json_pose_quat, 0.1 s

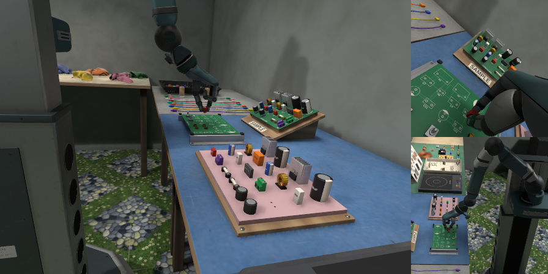R 89 -494 883, 2 -7 -100, 0 -100 7, 0, tips 15 36 124, 16 55 126, 6 44 66. Base. Camera -650 -304 1044, 91 -25 -33, -23 -97 8
{"arm": {"position": [0.089, -0.494, 0.883], "rotation": [0.033, 0.999, 0.001, 0.011], "gripper": 0.000, "thumb": [0.015, 0.036, 0.124], "index": [0.016, 0.055, 0.126], "middle": [0.006, 0.044, 0.066]}, "base": [0.000, 0.000, 0.000]}

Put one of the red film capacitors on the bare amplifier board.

{"arm": {"position": [0.091, -0.492, 0.864], "rotation": [0.036, 0.999, 0.001, 0.013], "thumb": [0.016, 0.043, 0.122], "index": [0.017, 0.048, 0.124]}}
